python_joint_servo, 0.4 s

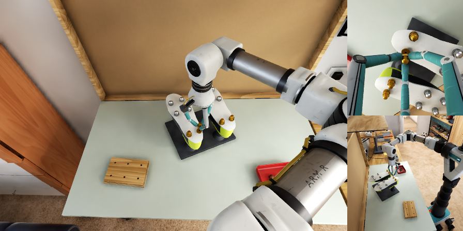R joints 97 71 -98 102 -89 87 -153, 469 -349 210, 0 0 -100, 100 7 0, 14, tips 0 -13 198, 12 7 199, -11 7 199. Torso joints 383. Camera 39 -208 852, 61 -6 -79, -19 -98 -7
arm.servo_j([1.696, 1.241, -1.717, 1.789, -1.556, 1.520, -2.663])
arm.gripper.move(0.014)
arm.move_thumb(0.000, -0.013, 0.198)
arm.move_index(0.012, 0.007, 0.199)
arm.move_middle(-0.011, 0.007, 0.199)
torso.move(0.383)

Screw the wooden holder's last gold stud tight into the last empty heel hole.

arm.servo_j([1.661, 1.236, -1.728, 1.787, -1.577, 1.478, -2.658])
arm.gripper.move(0.000)
arm.move_thumb(0.000, -0.004, 0.195)
arm.move_index(-0.001, 0.000, 0.194)
arm.move_middle(0.002, -0.001, 0.194)
